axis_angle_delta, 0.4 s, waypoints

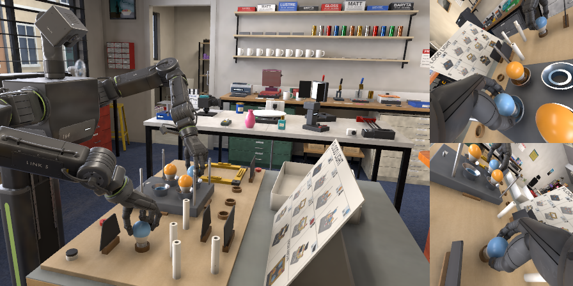R 522 -320 69, 0 0 -100, 64 77 0, 38, tips 13 14 104, 21 64 105, 5 65 105, -8 36 47, -18 35 43. L 549 8 105, -1 1 -100, -75 66 1, 45, tips 13 -11 104, 20 -67 105, 5 -68 105, -8 -34 51, -18 -34 46. Base. Camera 860 -964 476, -23 94 -26, 97 25 3

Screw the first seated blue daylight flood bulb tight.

right position: 0.0 0.1 0.0; rotation: -0.96 0.26 0.05 0.1; gripper: 2.3; thumb: 0.1 1.6 -0.3; index: -0.1 -0.8 -0.1; middle: 0.0 -0.7 -0.1; ring: 0.0 -0.1 0.1; little: 0.0 0.0 0.0
left position: 0.2 0.0 0.2; rotation: 0.00 -0.02 1.00 50.0; gripper: 4.5; thumb: 0.0 0.0 0.0; index: 0.0 0.1 0.0; middle: 0.0 0.0 0.0; ring: 0.0 0.0 0.3; little: 0.1 0.1 0.3
base: 0.0 0.0 0.0
